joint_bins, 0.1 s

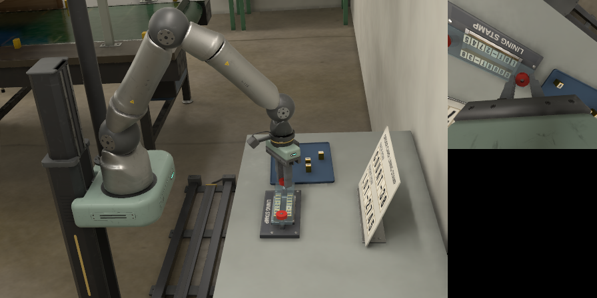R joints 23 28 26 115 -18 41 161, 496 -13 63, 0 0 -100, -55 83 0, 29. Torso joints 465. Base. Camera 596 -1551 977, -15 87 -46, 99 12 -9

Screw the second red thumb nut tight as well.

128 128 128 128 128 129 128 1 128 128 128 128
